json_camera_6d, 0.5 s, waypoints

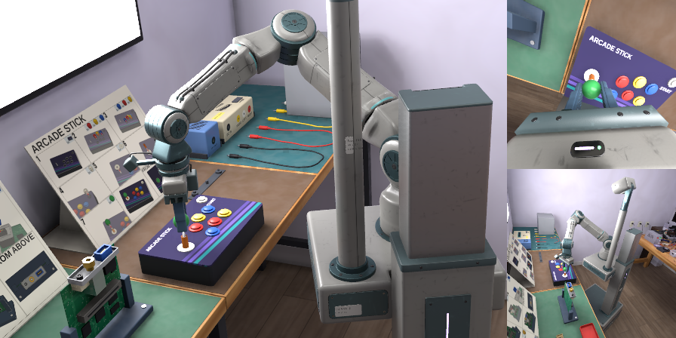R -152 112 1531, 9 90 43, -7 -43 90, 33. Base. Camera 867, -9 -90 -43
{"arm": {"position": [-0.152, 0.112, 1.531], "rotation": [-0.993, 0.112, -0.023, -0.069, -0.430, 0.900], "gripper": 0.033}, "base": [0.000, 0.000, 0.000]}

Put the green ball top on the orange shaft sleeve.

{"arm": {"position": [-0.151, 0.121, 1.537], "rotation": [-0.993, 0.112, -0.023, -0.069, -0.430, 0.900], "gripper": 0.029}, "base": [0.000, 0.000, 0.000]}
